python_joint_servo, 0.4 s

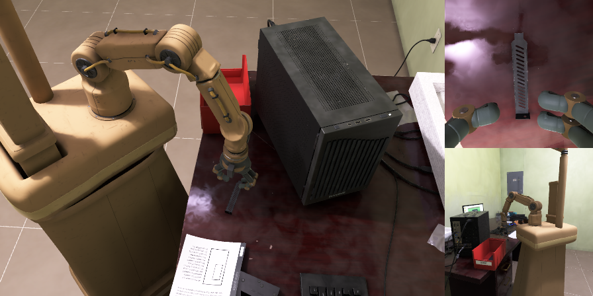R joints 64 61 91 -7 33 -14, 208 -305 65, 0 1 -100, 50 -86 -1, 29, tips 0 -22 109, 10 21 109, -10 21 109. Torso joints 499. Camera -209 -744 958, 41 48 -78, 75 -66 -1
arm.servo_j([1.122, 1.065, 1.587, -0.130, 0.575, -0.239])
arm.gripper.move(0.029)
arm.move_thumb(0.000, -0.022, 0.109)
arm.move_index(0.010, 0.021, 0.109)
arm.move_middle(-0.010, 0.021, 0.109)
torso.move(0.499)

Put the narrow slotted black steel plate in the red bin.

arm.servo_j([1.131, 1.082, 1.572, -0.143, 0.565, -0.229])
arm.gripper.move(0.028)
